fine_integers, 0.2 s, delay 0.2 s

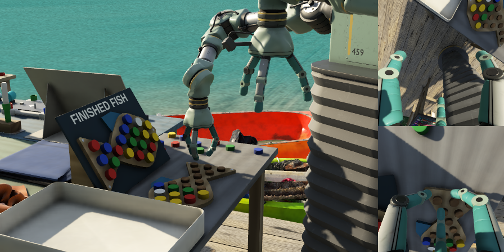R 311 -450 51, 0 0 -100, -12 99 0, 44, tips 0 -30 147, 26 15 147, -26 15 146. L 452 -7 340, 0 0 -100, 0 -100 0, 142, tips 0 82 147, 71 -41 147, -71 -41 147. Base. Camera 1198 739 601, -56 -78 -30, -81 58 -1
31115,-44992,5135,-1958,31351,65,4411,0,-2987,14655,2639,1517,14679,-2592,1482,14646,45231,-724,34016,-31400,-7,33,14210,0,8201,14657,7109,-4104,14653,-7110,-4105,14652,0,0,0

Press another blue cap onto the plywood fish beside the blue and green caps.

24562,-54580,4496,-2641,31275,53,4378,0,-2969,14644,2625,1520,14685,-2606,1479,14641,45241,-707,34008,-31396,-7,31,14210,0,8202,14656,7110,-4105,14652,-7110,-4105,14652,5,2,4
